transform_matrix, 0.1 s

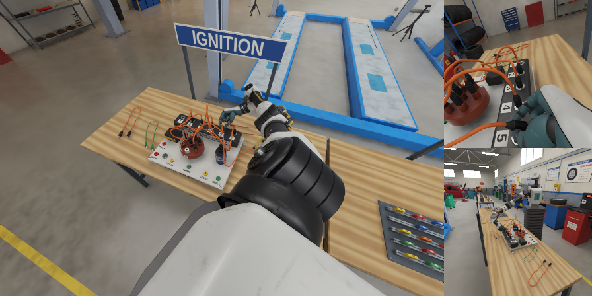R 388 -525 117, -2 77 -64, 100 0 -3, 1, tips 8 37 123, 16 60 125, 7 45 62, -10 43 56, -22 42 51. Base. Head -52 55. Camera 37 -64 736, 35 -45 -82, -79 -61 0
matrix: 0.021 1.000 -0.020 0.388 0.640 0.002 0.768 -0.525 0.768 -0.029 -0.640 0.117; gripper: 0.001; thumb: 0.008 0.037 0.123; index: 0.016 0.060 0.125; middle: 0.007 0.045 0.062; ring: -0.010 0.043 0.056; little: -0.022 0.042 0.051
base: 0.000 0.000 0.000
head: -0.913 0.961

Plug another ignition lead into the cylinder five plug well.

matrix: 0.022 1.000 -0.019 0.387 0.640 0.001 0.768 -0.524 0.768 -0.029 -0.640 0.118; gripper: 0.000; thumb: 0.023 0.071 0.105; index: 0.023 0.024 0.105; ring: -0.010 0.044 0.056; little: -0.021 0.042 0.051
